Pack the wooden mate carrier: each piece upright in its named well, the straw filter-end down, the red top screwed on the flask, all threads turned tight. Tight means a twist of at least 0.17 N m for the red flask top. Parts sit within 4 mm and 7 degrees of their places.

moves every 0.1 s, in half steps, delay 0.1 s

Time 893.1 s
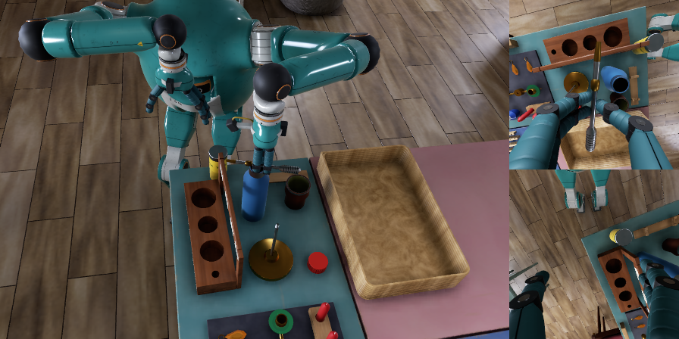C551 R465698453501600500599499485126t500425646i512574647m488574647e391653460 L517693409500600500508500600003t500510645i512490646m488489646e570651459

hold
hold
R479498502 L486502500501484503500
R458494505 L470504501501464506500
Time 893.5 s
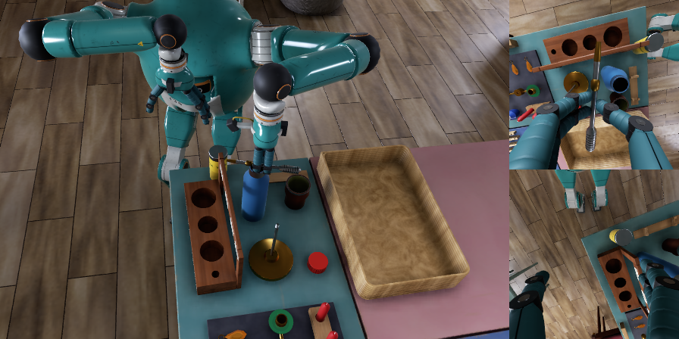C551 R465698453501600500599499485126t500425646i512574647m488574647e391653460 L517693409500600500508500600003t500510645i512490646m488489646e570651459

R429492507 L451506500499444509500
R410492511 L441508501498430513500
R400494514e409506539 L439508497495424518500e491490499
R403494518 L443510495490424518500e495488504
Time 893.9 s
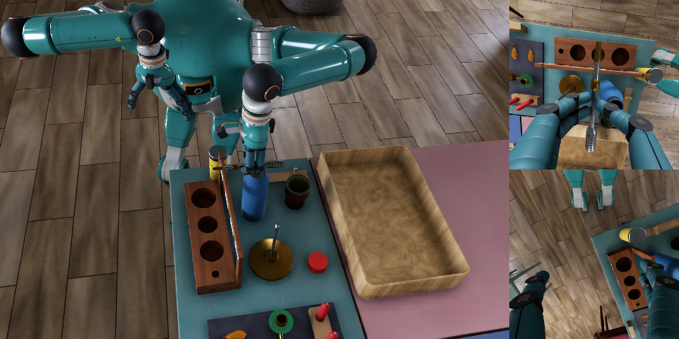C551 R451696454501600500599499485126t500425646i512574647m488574647e378655464 L508695409494600498470500595003t500510645i512490646m488489646e568651457

R425494516502500501500 L448512491486426520500e499492504
R449496511 L455516488484428520500e501494506
R475498505 L461518485479432520500
L465520483476438517500
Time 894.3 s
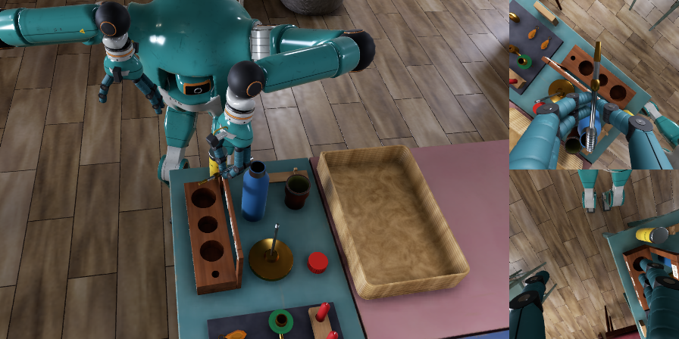C551 R434695457501600500599499485126t500425646i512574647m488574647e363656472 L496698406485597482423501564003t500510645i512490646m488489646e567649458

L470520479473442515500
R500500500 L476524478470446511500
L478524475467448509500
L482528473465450505500
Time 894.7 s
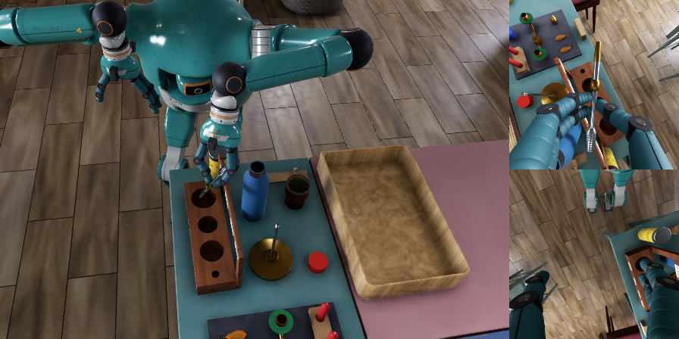C551 R433695458500600501599500485126t500425646i512574647m488574647e362656473 L490702402489589456403501525003t500510645i512490646m488489646e564647457

L484530470462450503500e437488471
L488534465457450499500e419492463
L491538457451448493500e394506453
L495544448446446487500e372526445
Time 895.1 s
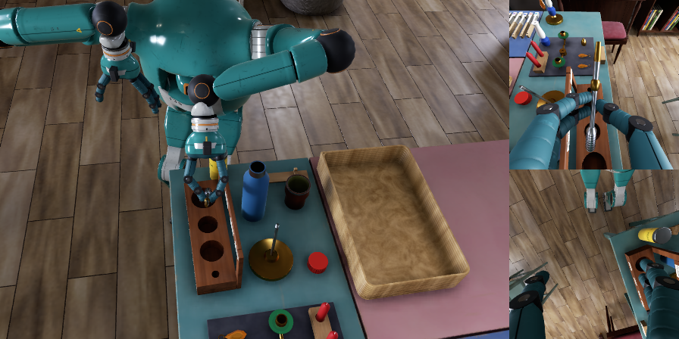C551 R433695458500600501599500485126t500425646i512574647m488574647e362656473 L487707395506575434400501492003t500510645i512490646m488489646e551645450

L501548442440448481500e357548447
L506554439439452475500
L511564439443458470500
L514568444451464469500
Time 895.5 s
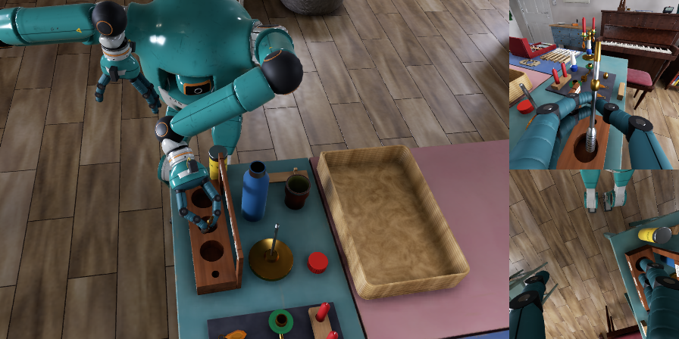C551 R433695458500600501599500485126t500425646i512574647m488574647e362656473 L488718381546534418413501451003t500510645i512490646m488489646e521656439

L513558460465474476500
L510544478481486485500
L507524490491494492500
hold
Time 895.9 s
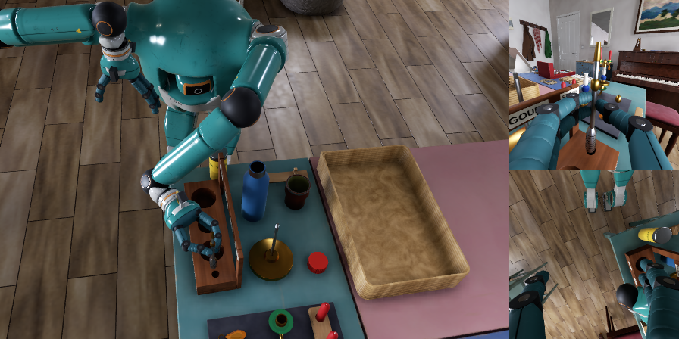C551 R433695457500600501599500485126t500425646i512574647m488574647e362656473 L490729372565502424424500435003t500510645i512490646m488489646e503677436

hold
hold
hold
L501502498
L502504497
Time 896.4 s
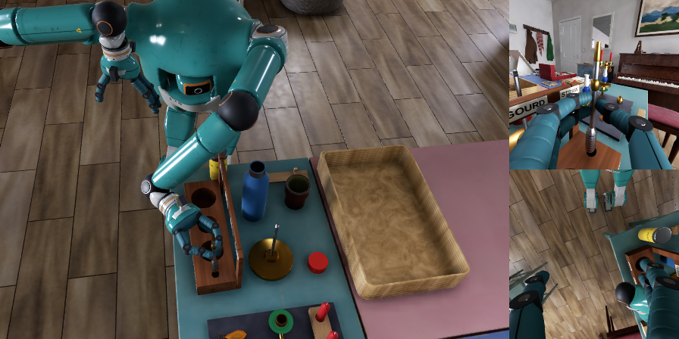C551 R433695458500600501599500485126t500425646i512574647m488574647e362656473 L491730372566500424424500434003t500510645i512490646m488489646e502679436

L503506495
L502506494499500502500
L502506494
L503506495i500506498m500508497
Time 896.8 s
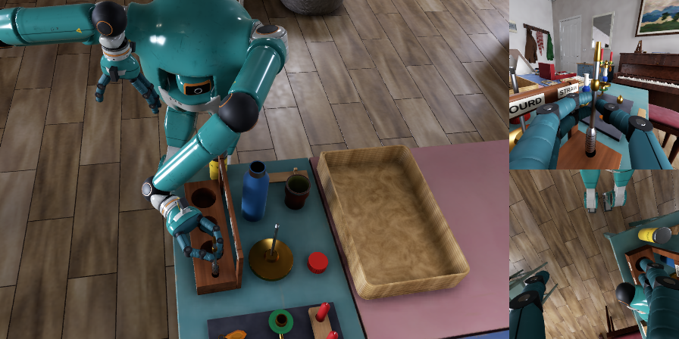C551 R433695458500600501599500485126t500425646i512574647m488574647e362656473 L491731371566500425425500434003t500510645i512490646m488489646e502680435

L502508497
L501510498
L500512500
L500512500
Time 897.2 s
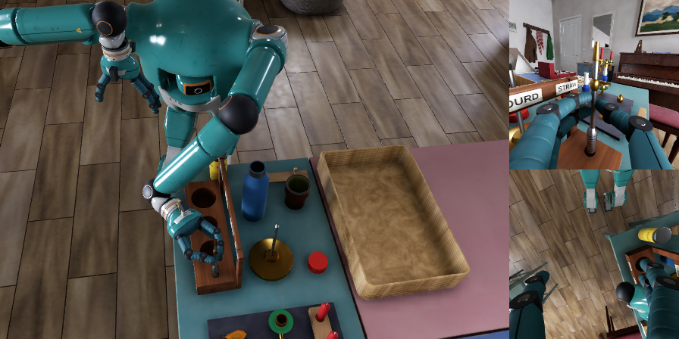C551 R433695458500600501599500485126t500425646i512574647m488574647e362656473 L492733370566500424424499434003t500510645i512489647m488489646e502681435

L500512500
L500510500
L500510500
L500512500
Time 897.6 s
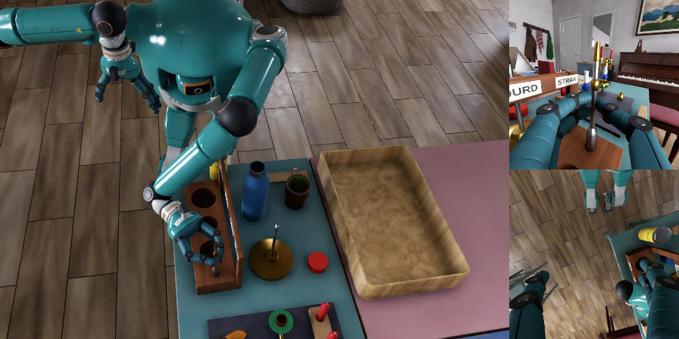C551 R433695458500600501599500485126t500425646i512574647m488574647e362656473 L492736370566500424424499434003t500510645i512489647m488489646e502683435

L500512500
L500512500
L500512500
L500510500
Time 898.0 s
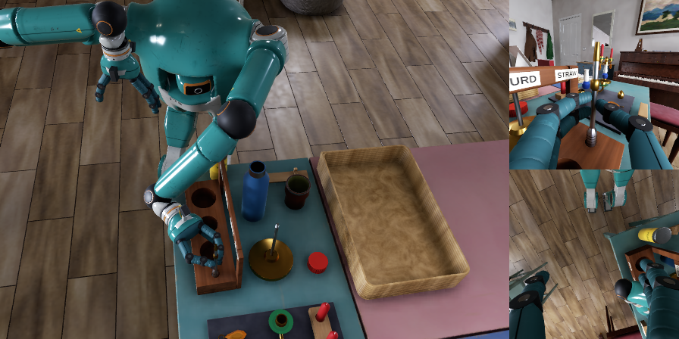C551 R433695458500600501599500485126t500425646i512574647m488574647e362656473 L492738370566500424424499434003t500510645i512489647m488489646e501685435

L500510500
L500512500
L500512500
L500510500
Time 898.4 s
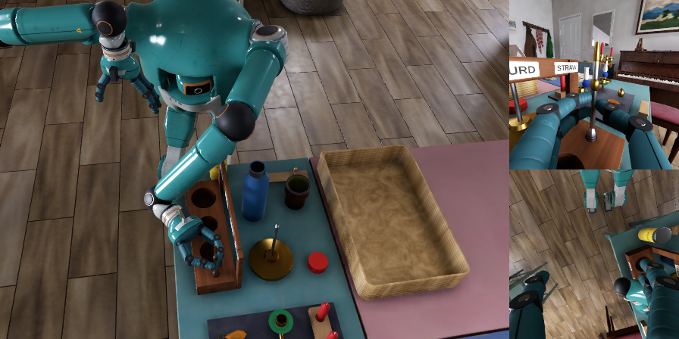C551 R433695458500600501599500485126t500425646i512574647m488574647e362656473 L491741370565500424424499435003t500510645i512489647m488489646e501687435

L500510500
L500512500
L500512500
L500500500
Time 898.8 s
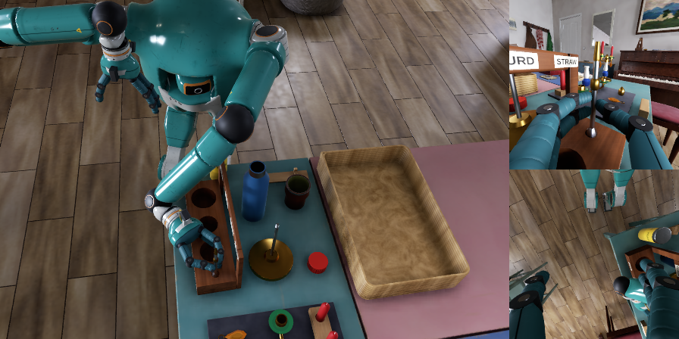C551 R433695458500600501599500485126t500425646i512574647m488574647e362656473 L491743370566499424424499434003t500510645i512489647m488489646e500689435

hold
hold
hold
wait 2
L500500500500498500500t500494498i500505499m500505498
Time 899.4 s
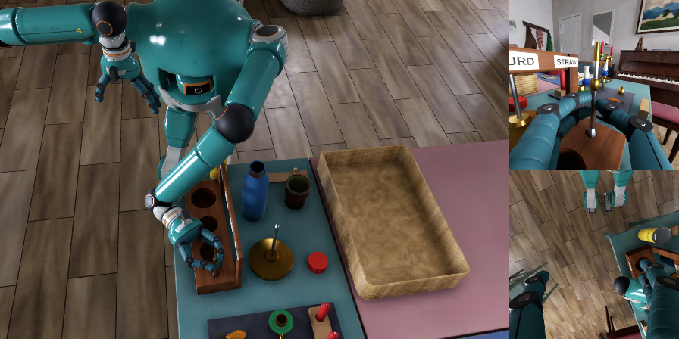C551 R433695458500600501599500485126t500425646i512574647m488574647e362656473 L491743370565500424424499435003t500510645i512489647m488489646e500689435

Lt500498499i500502499m500502499
L500500500500498500500t500501500i500499500m500499500
L499498502t500502500i500498500m500498500
L489488512t500503500i500497500m500497500
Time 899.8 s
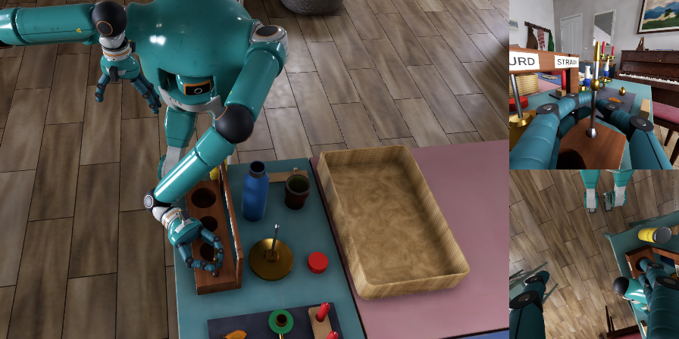C551 R433695458500600501599500485126t500425646i512574647m488574647e362656473 L492743370566500425425499434006t500511646i512488647m488488646e500689436

L480472525t500504500i500496500m500496500
L479446527501500503500t500512500i500489500m500488500
L487422523502500504500t500519499i500481499m500481500
L501400516505498503500t500525500i500477500m500476501
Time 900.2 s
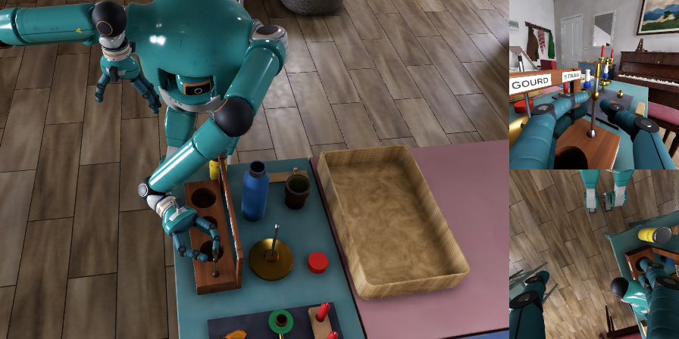C551 R433695458500600501599500485126t500425646i512574647m488574647e362656473 L488734375566501425425499434022t500520646i512481647m488480646e500684436

L514392512508498506500t500527500i500473500m500473500e532396513
L530406516512498511500t500520500i500479500m500480500e541394519
L546430525519496518500e565408518
L571456537529492528500
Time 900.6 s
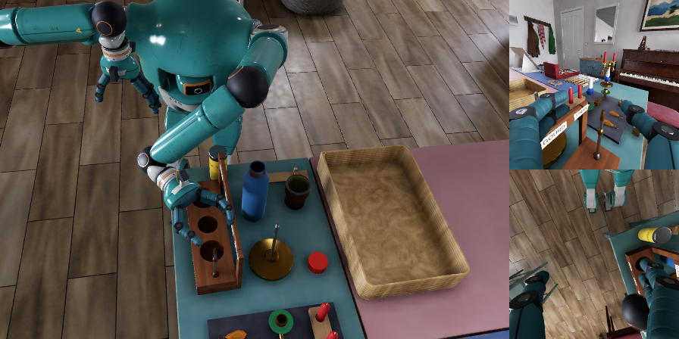C551 R433695458501600501599500485126t500425646i512574647m488574647e362656473 L492713379567511427426499433079t500548646i512453647m488453647e507662438

L590474550538492536500
L599486561544490542500t500501500
L600496570544490545500
L597508574545490548500
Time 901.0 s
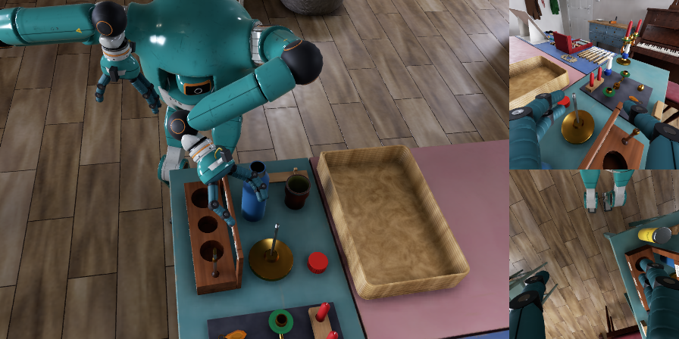C551 R433695458501600501599500485126t500425646i512574647m488574647e362656473 L509709389564545438430499428084t500551646i512450647m488450647e535648444

L592518578545488548500
L586534579541488546500
L578548581539490546500
L571556583537490545500
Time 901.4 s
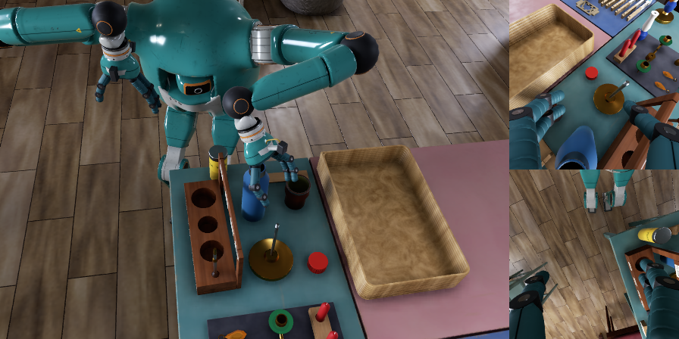C551 R433695458501600501599500485126t500425646i512574647m488574647e362656473 L531716410541585466437500422084t500551646i512450647m488450647e569651458

L566558584535490544500
L559558580532492542500
L549556573528492537500
L536548554521494526500
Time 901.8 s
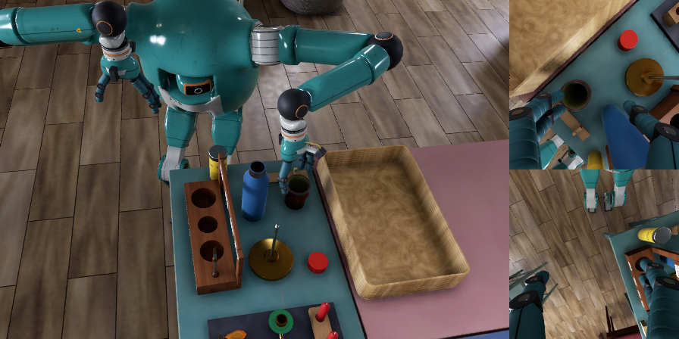C551 R433695458501600501599500485126t500425646i512574647m488574647e362656473 L542727426515598489441500419084t500551646i512450647m488450647e592663478

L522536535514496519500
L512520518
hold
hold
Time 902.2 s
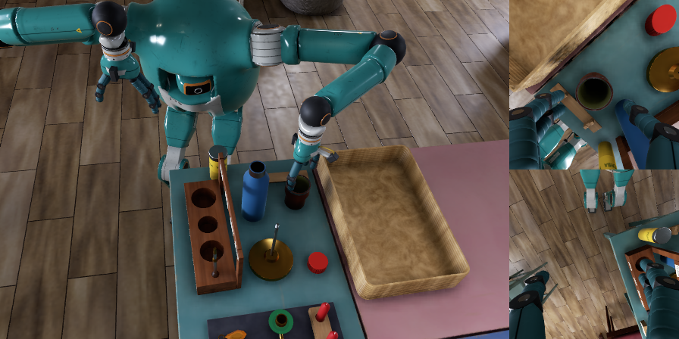C551 R433695458500600501599500485126t500425646i512574647m488574647e362656473 L547735436500600500444500417084t500551646i512450647m488450647e598669489

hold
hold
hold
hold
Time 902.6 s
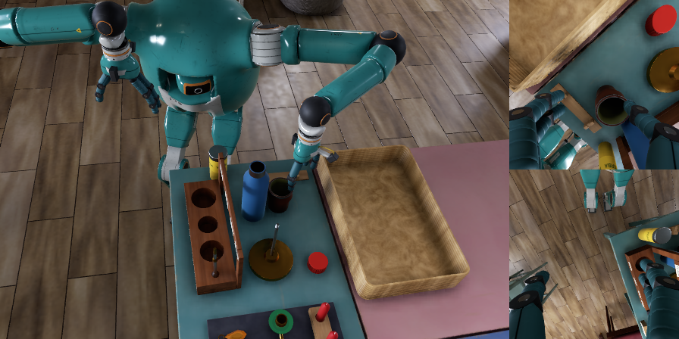C551 R433695458500600501599500485126t500425646i512574647m488574647e362656473 L547735436500600500444500417084t500551646i512450647m488450647e598669489

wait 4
L500482500
L496468502500496500500
L484478509500484500500
L470498511502470501500
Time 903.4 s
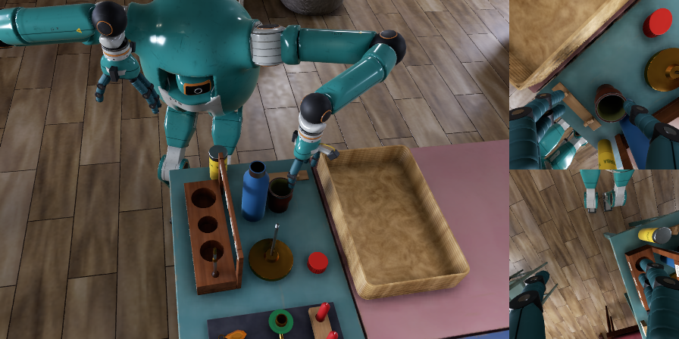C551 R433695458500600501599500485126t500425646i512574647m488574647e362656473 L547732436500600500445500416084t500551646i512450647m488450647e598669489

L456506501502454501500
L450508487500442500500
L460516477500448500500
L475524473499462502500e478484465
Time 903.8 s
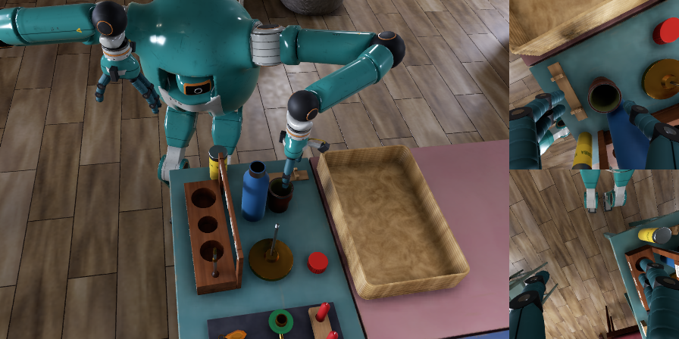C551 R433695458500600501599500485126t500425646i512574647m488574647e362656473 L538732436500600500475500403084t500551646i512450647m488450647e595666483

L488518482499478502500
hold
hold
hold
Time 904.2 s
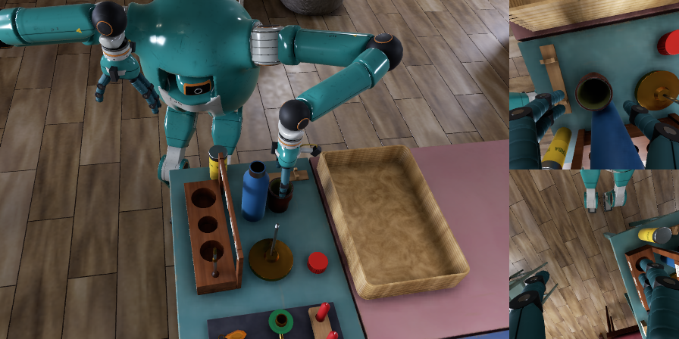C551 R433695458500600501599500485126t500425646i512574647m488574647e362656473 L535736432500600500494500400084t500551646i512450647m488450647e592664478

hold
L502512501
L503526502
L502540501
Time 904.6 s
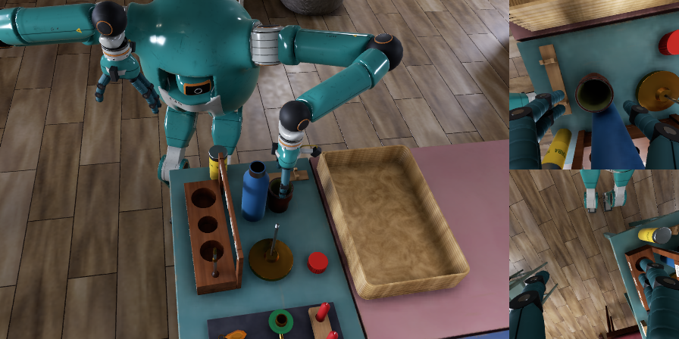C551 R433695458500600501599500485126t500425646i512574647m488574647e362656473 L535737432500600500493500400084t500551646i512450647m488450647e592664478

L502550501
L500544500
L501532498
L501516498
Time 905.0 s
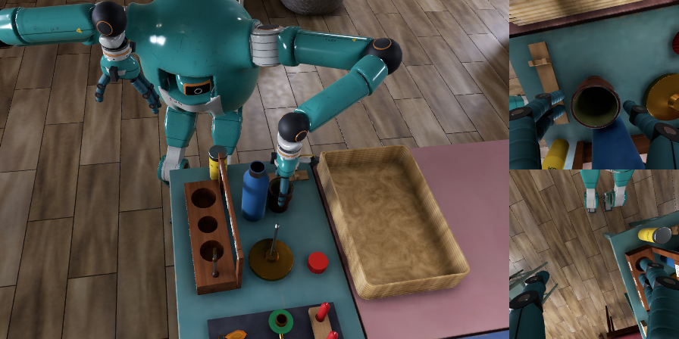C551 R433695458500600501599500485126t500425646i512574647m488574647e362656473 L535746433500600500493500400084t500551646i512450647m488450647e592666476

hold
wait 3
L500500500500498500500t500491500i500508500m500508500
Lt500488500i500512500m500511500
L500500500500498500500i500512500m500511500
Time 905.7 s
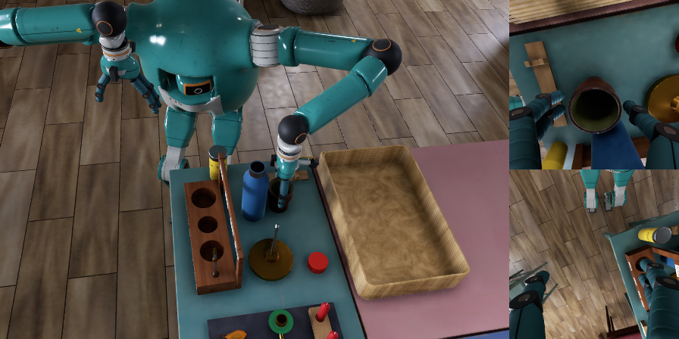C551 R433695458500600501599500485126t500425646i512574647m488574647e362656473 L535748432500600500494500400081t500549646i512451647m488451647e591666476

Lt500494500i500512500m500512500
Lt500497500i500512500m500512500
Lt500501500i500502500m500502500
Lt500491498i500503499m500503499
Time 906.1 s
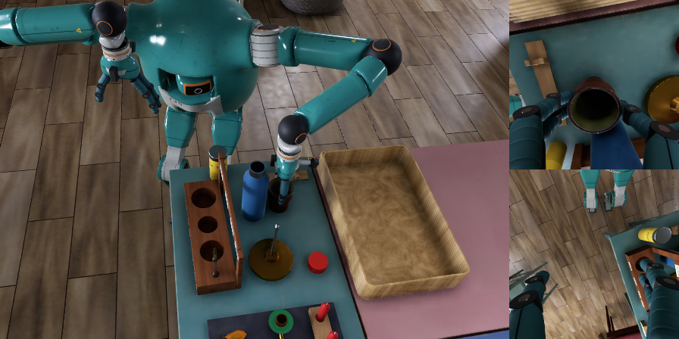C551 R433695458500600501599500485126t500425646i512574647m488574647e362656473 L535748432500600500495500400059t500540646i512464647m488463647e591666476

L500498500t500481496i500508498m500509498
L500480500t500476495i500514497m500515497
L498454499t500480496i500515497m500517497
L497424501t500478495i500519496m500521496
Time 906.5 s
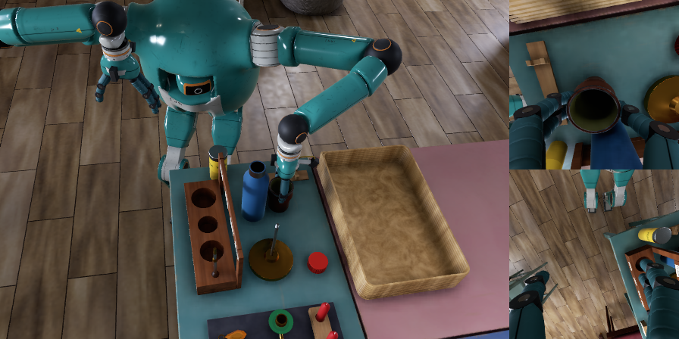C551 R433695458500600501599500485126t500425646i512574647m488574647e362656473 L535746432500600500495500400055t500537645i512466647m488464647e592666476

L498400499
L497384498500498500500
L496376499
L494374498502498501500
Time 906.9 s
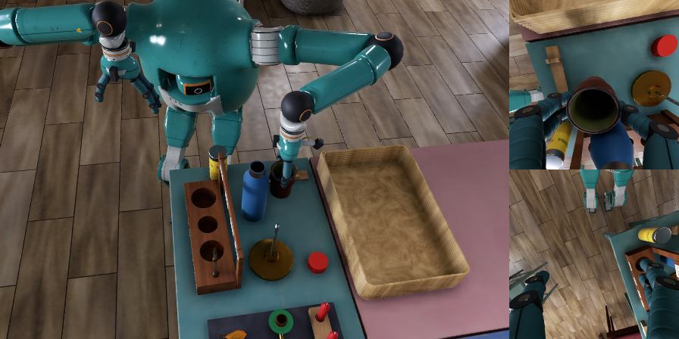C551 R433695458500600501599500485126t500425646i512574647m488574647e362656473 L535726432500600499495499400054t500536645i512466647m488464647e592664479

L492376494502498501500
L488382489501494498500
L481394482501492498500
L466422469500486500500
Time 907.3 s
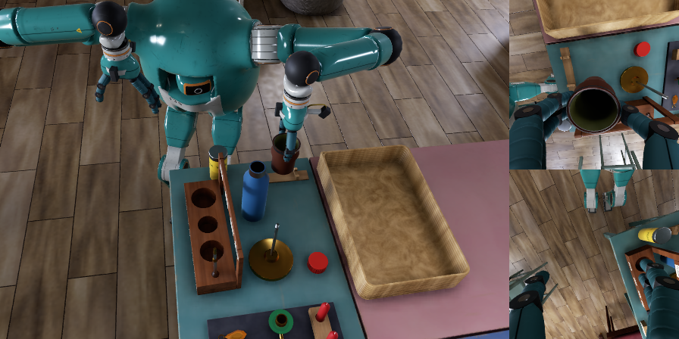C551 R433695458500600501599500485126t500425646i512574647m488574647e362656473 L533699430499600500498500400054t500536645i512466647m488464647e589658477

L450450453500478500500
L431476435500470500500
L417496420500462500500
L412514412500458500500
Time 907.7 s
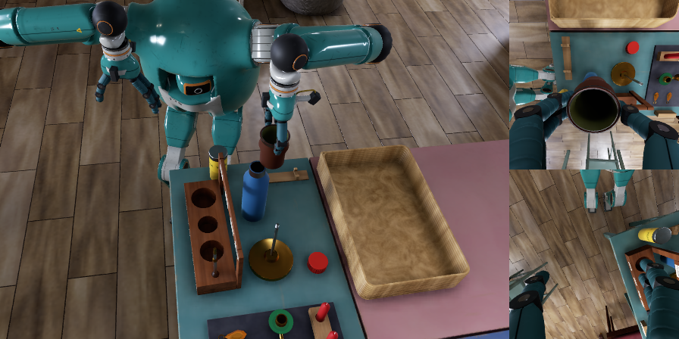C551 R433695458500600501599500485126t500425646i512574647m488574647e362656473 L525686422500600500511500401054t500536645i512466647m488464647e577650466

L412526412500458500500
L416536415500458500500
L419544417499460502500e406506447
L431556428499464502500e420514457
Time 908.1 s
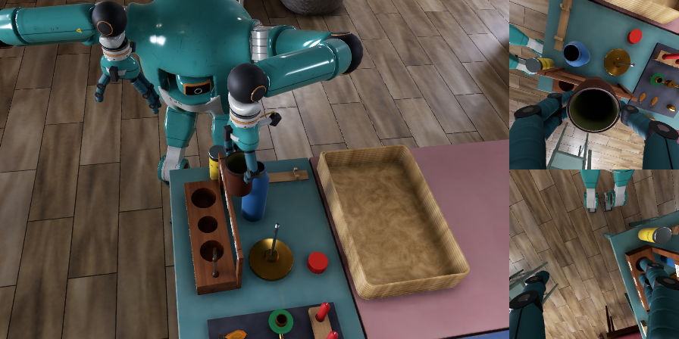C551 R433695458500600501599500485126t500425646i512574647m488574647e362656473 L503691401500600501545501411054t500536645i512466647m488465647e556648451

L448568442497472501500
L467592460497482501500
L481612475499488502500
L490614486
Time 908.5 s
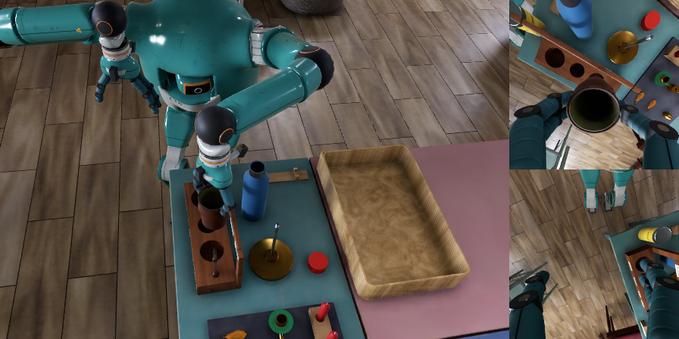C551 R433695458500600501599500485126t500425646i512574647m488574647e362656473 L491706388500600500563500422054t500536645i512466647m488465647e542653443

L495604494500496500500
L497580498
L497556498
L498528499
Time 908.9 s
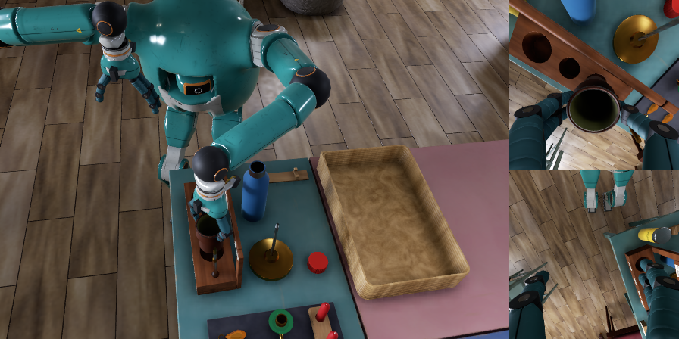C551 R433695458500600501599500485126t500425646i512574647m488574647e362656473 L490727387500600501566501425054t500536645i512466647m488465647e542663439

hold
hold
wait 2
L501502498
L503506499
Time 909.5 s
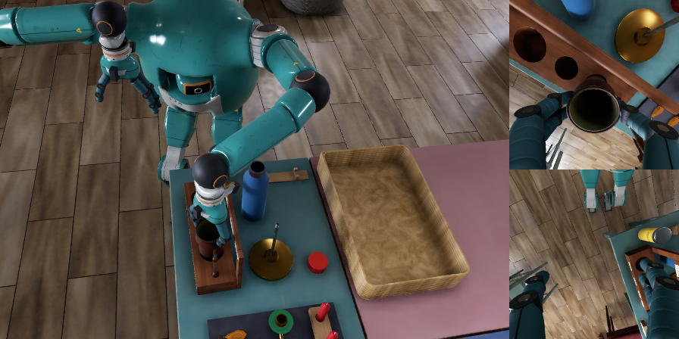C551 R433695458500600501599500485126t500425646i512574647m488574647e362656473 L489732386500600501566501425054t500536645i512466647m488465647e542664438

L503508499
L503508499
L503508499
L500510500
